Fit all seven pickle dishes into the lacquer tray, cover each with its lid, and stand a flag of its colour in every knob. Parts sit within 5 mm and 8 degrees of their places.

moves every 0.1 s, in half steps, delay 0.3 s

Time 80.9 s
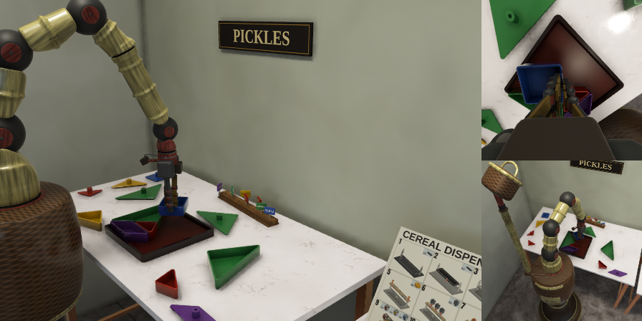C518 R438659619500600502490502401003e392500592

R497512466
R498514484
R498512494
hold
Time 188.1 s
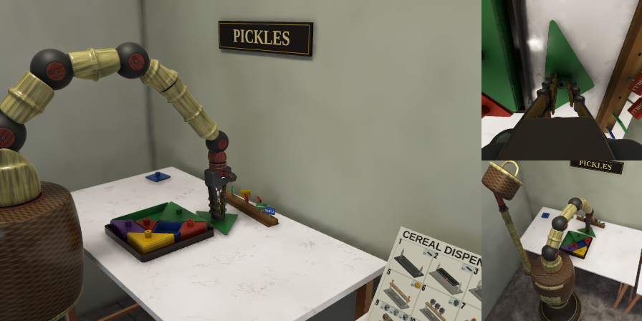C518 R478678648499600500572501569020e416534610

R468420496499532502500
R449438495501538502500
R432460494500538500500
R418480489500538500500
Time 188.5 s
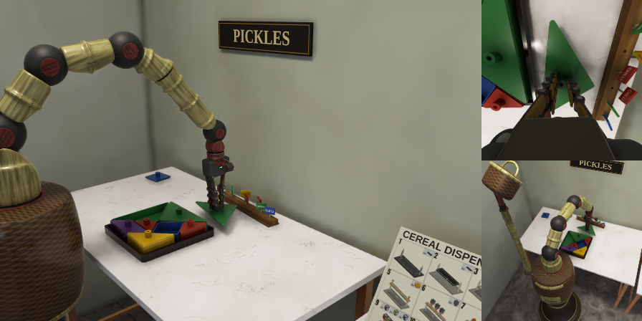C518 R476664647500600500579499561020e409521607

R414490490501540502500
R412496489501540502500
R412496489499540502500
R412494489501538502500
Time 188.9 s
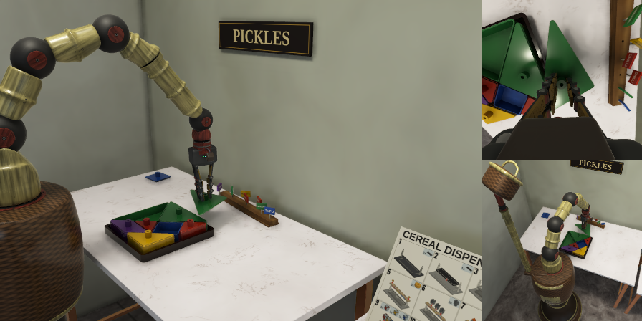C518 R464658646501600501592499540020e402513605

R412496490501538502500
R412496490501540502500
R412496489501540502500
R416494489500540500500
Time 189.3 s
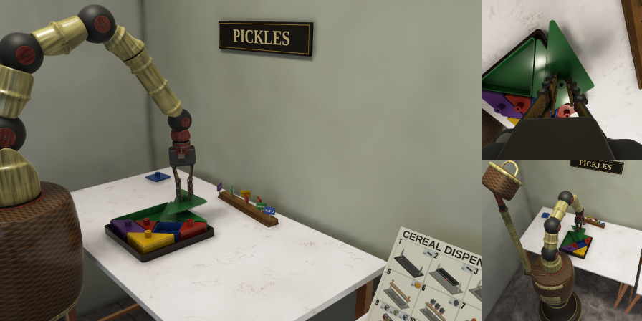C518 R446658644501600501599499512020e393506604

R423496490500538500500
R433496491501540502500
R442498491501540502500
R455498494501540502500
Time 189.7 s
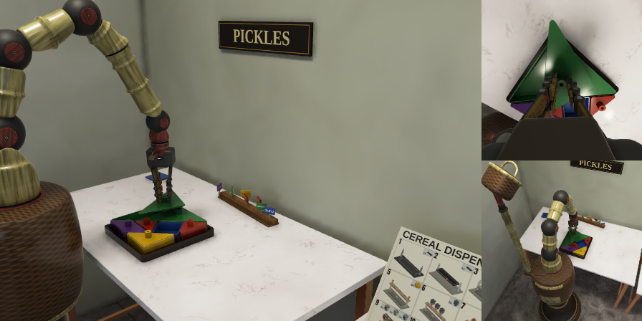C518 R428658642501600501598499482020e384501604

R467502494501538502500
R478514496501532502500
R487522497500524500500
R495518497500514500500
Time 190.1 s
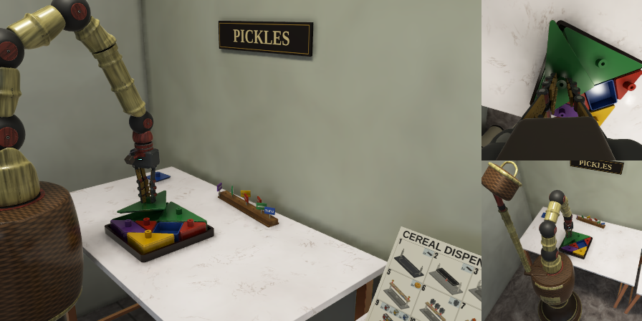C518 R415658641502600501589499455020e377498604

R499510498
hold
hold
hold
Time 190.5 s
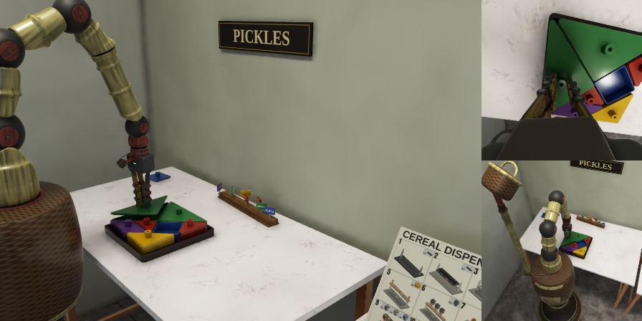C518 R412662641501600500579499439020e378500606

hold
R499496498
R501498498
hold
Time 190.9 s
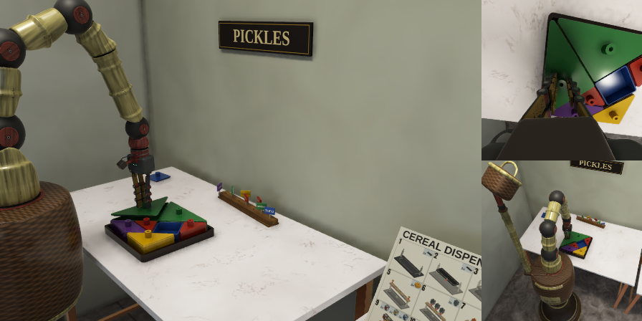C518 R412663641501600500579499439020e378501606

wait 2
R499498498
R499502496500502500500
R499506496
R499508498
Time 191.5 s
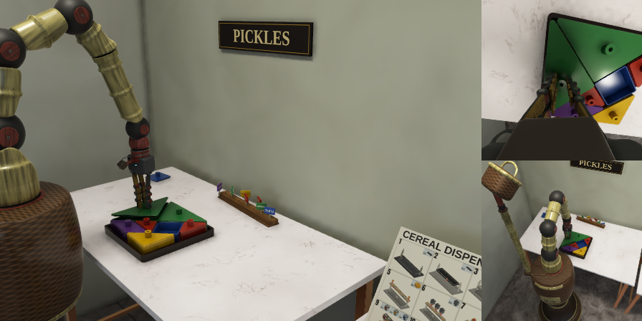C518 R412663640501600500579499439020e378501606

R499508498
R499508496
R499508496
R499506498
